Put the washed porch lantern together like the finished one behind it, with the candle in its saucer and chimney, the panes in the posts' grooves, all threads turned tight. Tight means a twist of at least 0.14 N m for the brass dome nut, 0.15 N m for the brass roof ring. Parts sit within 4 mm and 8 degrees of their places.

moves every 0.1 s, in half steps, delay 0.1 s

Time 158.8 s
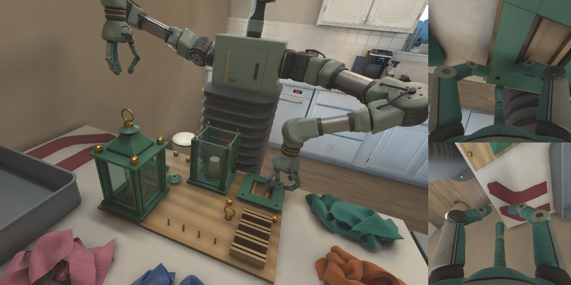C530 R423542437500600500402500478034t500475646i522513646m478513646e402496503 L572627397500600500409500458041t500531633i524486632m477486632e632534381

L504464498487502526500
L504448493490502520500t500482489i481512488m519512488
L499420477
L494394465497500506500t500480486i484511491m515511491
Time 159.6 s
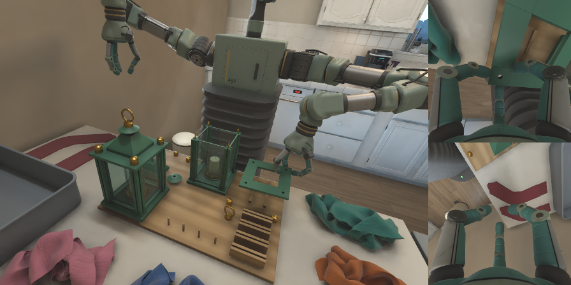C530 R423542436500600500402500478034t500475646i522513646m478513646e402497503 L571598389485599494410484459039t500533637i521488631m479488631e648520392

L496368502e508440518
L491372513499504501500t500479484i486513491m514512491e501440514
L473382529499522501500e480436501
L449396540500546503500e458434486
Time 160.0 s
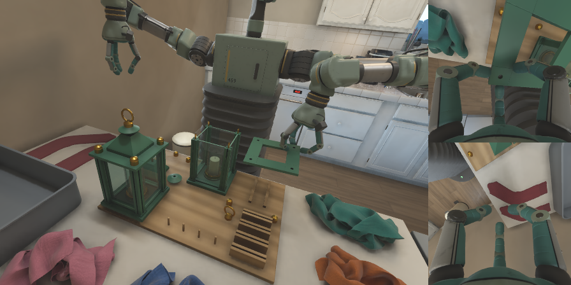C530 R423542437500600500402500478034t500475646i522513646m478513646e402496503 L570575390485599494410483461039t500534637i521488631m479488631e648508395

L421420530501574501500t500478484i487513491m513513491e426436465
L399440510501592501500e402446451
L385456489500602503500e383456444
L377462480500602503500i488513492m512512492e375462447
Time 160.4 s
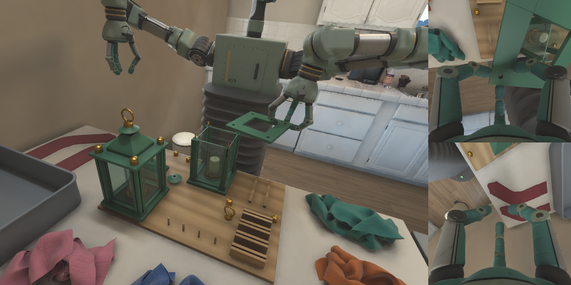C530 R423542437500600500402500478034t500475646i522513646m478513646e402496503 L555562394484599502401484506039t500534636i521488631m479488631e632497387

L377464477500602503500e368468455
L382466478500604503500e365474463
L394474482502608504500t500477483i489513493m511512493e374484472
L409488484502606504500e384494478
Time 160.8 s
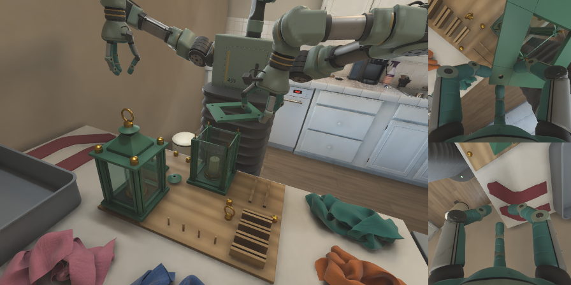C530 R423543437500600500402500478034t500475646i522513646m478513646e402497503 L536556391488599511420484558039t500534636i521489631m479489631e613492381

L426526486502576504500e404518477
L440560488500540503500e424538476
L463574493t500477483i490513493m510513494e452548478
L486566498e478544483
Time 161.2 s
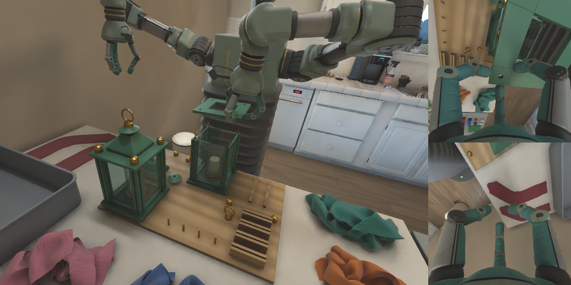C530 R423542437500600500402500478034t500475646i522513646m478513646e402496503 L520560388494599516458483589039t500535636i521489631m479489631e594493377

L500538500e494530489
Le500514494
Lt500477482i491513494m509513494
L503496503
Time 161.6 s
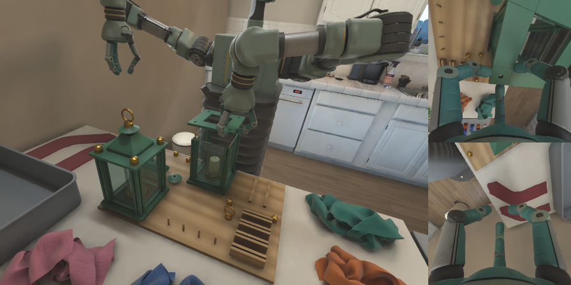C530 R423542437500600500402500478034t500475646i522513646m478513646e402496503 L518569387494599515459483590039t500535636i521489631m479489632e591499375

L503496503503500503500
hold
hold
hold
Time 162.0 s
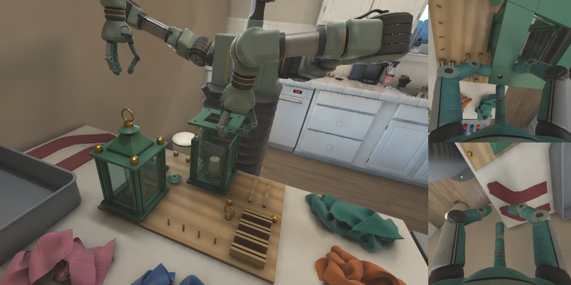C530 R423542437500600500402500478034t500475646i522513646m478513646e402496503 L518569388493598516459483589040t500534635i522489632m478489633e592499375

hold
hold
L504496501
hold
L504496501
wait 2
L504510501
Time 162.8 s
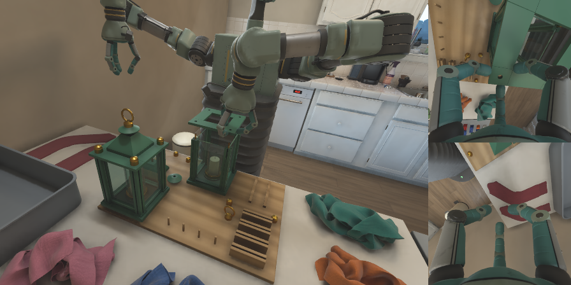C530 R423542437500600500402500478034t500475646i522513646m478513646e402496503 L518569388493598516459483589040t500534635i523489633m478489633e592499375

L506524500i490513492m510513492
L507534498
L506532497
L504520498
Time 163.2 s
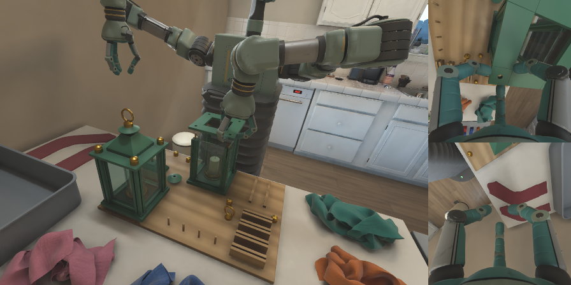C530 R423542437500600500402500478034t500475646i522513646m478513646e402496503 L519574387493598516459483589040t500534635i523489633m478489633e592502374

hold
L503498503
hold
hold
